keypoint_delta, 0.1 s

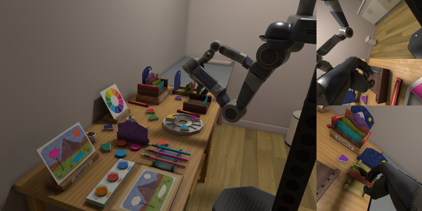R 291 482 1598, 9 100 -4, -91 9 40, 15, tips 15 31 124, 24 61 126, 6 62 125, -10 40 66, -21 39 59. L 259 486 1272, -10 93 36, -90 7 -43, 13, tips 15 -33 125, 24 -60 125, 6 -61 126, -10 -40 66, -21 -39 59. Base. Camera 621, 1 41 91, 100 -4 0

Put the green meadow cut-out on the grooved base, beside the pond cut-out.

R459512520496500503504500497t500501501i500501499m500499500r500500500l501500500 L495493482486499488488499502t500500500i500500500m500500500r500500500l500500500 B500500500
